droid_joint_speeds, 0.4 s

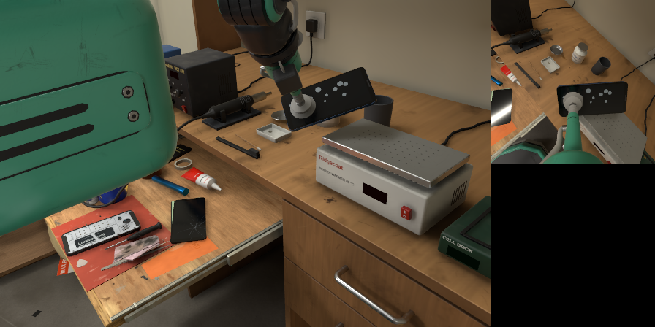R joints -24 32 39 101 -1 -31 -30, 509 209 257, 58 27 -77, 72 -61 33, 0. Torso joints 856. Camera 50 -249 527, 50 70 -50, 79 -61 -7

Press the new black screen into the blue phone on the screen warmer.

[0.29, 0.01, -0.21, -0.12, -0.03, 0.65, 0.82, 1.00, 0.000]
